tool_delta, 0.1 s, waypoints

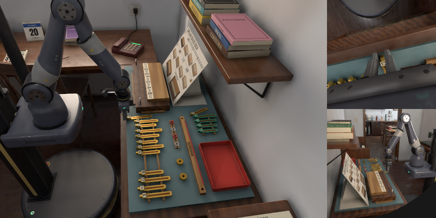R -160 794 793, -1 100 0, -18 0 98, 17. Base. Camera 830, 3 68 73, 100 -4 0

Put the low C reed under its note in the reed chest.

R498499506500500500500 B500501500
